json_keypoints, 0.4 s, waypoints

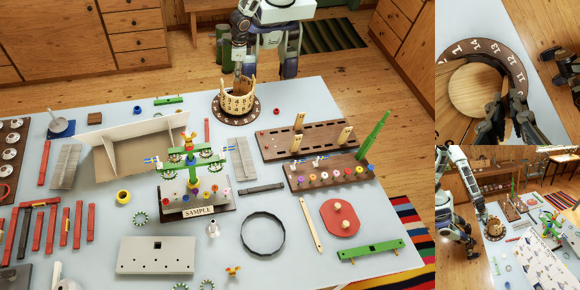R 335 -275 109, 1 1 -100, -97 24 -1, 9. Base. Camera 1403 -585 1108, -57 12 -81, 20 98 0
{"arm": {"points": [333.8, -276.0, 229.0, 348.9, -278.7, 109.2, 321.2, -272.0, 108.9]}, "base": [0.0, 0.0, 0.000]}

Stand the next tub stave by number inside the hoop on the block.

{"arm": {"points": [333.3, -276.1, 225.4, 355.8, -280.7, 105.6, 313.5, -270.3, 105.1]}, "base": [-0.1, 0.0, 0.000]}
